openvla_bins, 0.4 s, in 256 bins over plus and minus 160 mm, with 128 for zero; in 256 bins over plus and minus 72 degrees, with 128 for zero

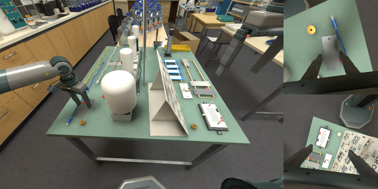R 339 -84 380, 0 70 71, -99 9 -9, 128. L -345 60 649, 0 70 71, -96 -19 18, 62. Base. Camera 1336, 0 -70 -71

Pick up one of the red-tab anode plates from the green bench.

128 128 128 128 128 128 255 127 136 137 128 128 128 123 128 128 128
